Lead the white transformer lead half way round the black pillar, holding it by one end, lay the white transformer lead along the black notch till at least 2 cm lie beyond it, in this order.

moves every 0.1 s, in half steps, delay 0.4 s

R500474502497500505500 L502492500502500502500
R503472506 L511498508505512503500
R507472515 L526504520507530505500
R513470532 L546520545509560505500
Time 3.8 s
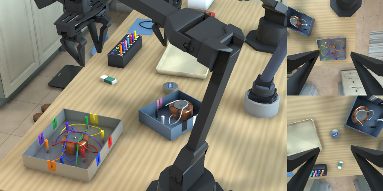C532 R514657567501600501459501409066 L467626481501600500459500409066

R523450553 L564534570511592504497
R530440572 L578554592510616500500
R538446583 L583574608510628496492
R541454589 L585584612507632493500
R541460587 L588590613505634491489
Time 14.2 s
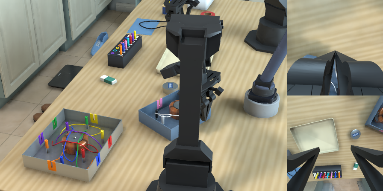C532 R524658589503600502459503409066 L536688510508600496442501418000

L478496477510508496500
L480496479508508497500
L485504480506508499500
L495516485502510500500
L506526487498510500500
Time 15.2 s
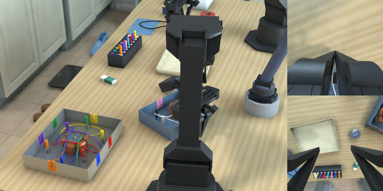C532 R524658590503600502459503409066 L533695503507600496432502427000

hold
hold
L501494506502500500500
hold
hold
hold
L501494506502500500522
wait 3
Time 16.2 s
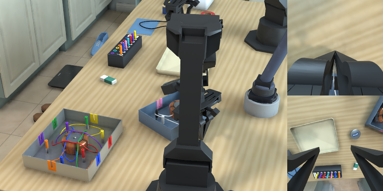C532 R524658590503600502459503409066 L534697503507600495431501428000

hold
hold
L502466512506500499500
L503438518510498498521
L501400520512496498500
L499372516512496498540
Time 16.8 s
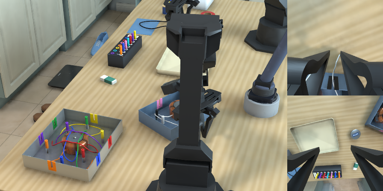C532 R524658590503600502459503409066 L534697503507600495431501428022

L501360508510498498532
L504358501508502499525
L508378499
L508404499
L506434501
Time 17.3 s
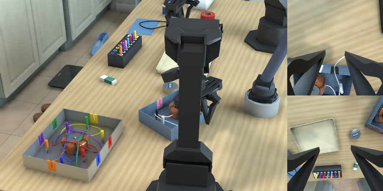C532 R524658590503600502459503409066 L534686504507600496432502427045

hold
hold
hold
hold
hold
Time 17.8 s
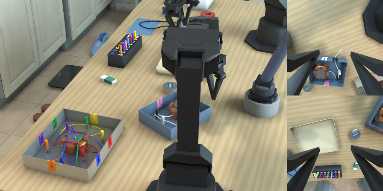C532 R524658590503600502459503409066 L535669503507600496431503428066

hold
hold
hold
hold
hold
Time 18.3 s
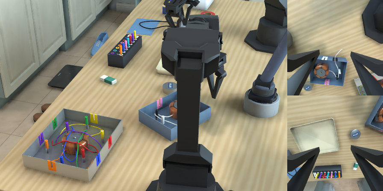C532 R524658590503600502459503409066 L535669503507600496431502428066

hold
hold
hold
hold
hold
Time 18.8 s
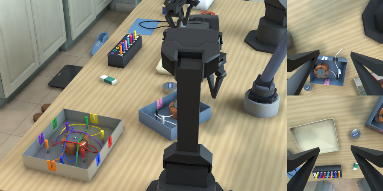C532 R524658590503600502459503409066 L535669503507600496431503428066

done
